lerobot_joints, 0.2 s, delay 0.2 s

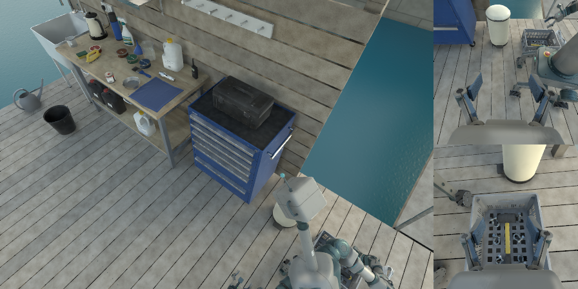R joints -37 15 41 85 -49 55 -118, 66 -511 324, 72 18 -67, 24 -97 -1, 80. L joints 4 39 48 144 -65 95 -47, 325 265 652, 16 -80 -57, -98 -20 1, 89. Torso joints 10. Base. Camera 221 543 2281, 50 -35 -80, -57 -82 0
{"right_j1.pos": -37.2, "right_j2.pos": 14.6, "right_j3.pos": 40.9, "right_j4.pos": 85.2, "right_j5.pos": -49.1, "right_j6.pos": 54.7, "right_j7.pos": -118.4, "right_grip.pos": 84, "left_j1.pos": 4.1, "left_j2.pos": 39.4, "left_j3.pos": 48.5, "left_j4.pos": 143.6, "left_j5.pos": -64.8, "left_j6.pos": 94.8, "left_j7.pos": -47.0, "left_grip.pos": 92, "t1.pos": 9.7, "forward.pos": 0.0, "left.pos": 0.0, "turn_left.pos": 0.0}

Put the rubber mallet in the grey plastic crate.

{"right_j1.pos": -36.7, "right_j2.pos": 13.8, "right_j3.pos": 41.9, "right_j4.pos": 84.3, "right_j5.pos": -47.6, "right_j6.pos": 57.1, "right_j7.pos": -120.0, "right_grip.pos": 84, "left_j1.pos": 4.1, "left_j2.pos": 39.4, "left_j3.pos": 48.5, "left_j4.pos": 143.6, "left_j5.pos": -64.8, "left_j6.pos": 94.8, "left_j7.pos": -47.0, "left_grip.pos": 92, "t1.pos": 9.7, "forward.pos": 0.0, "left.pos": 0.0, "turn_left.pos": 0.0}
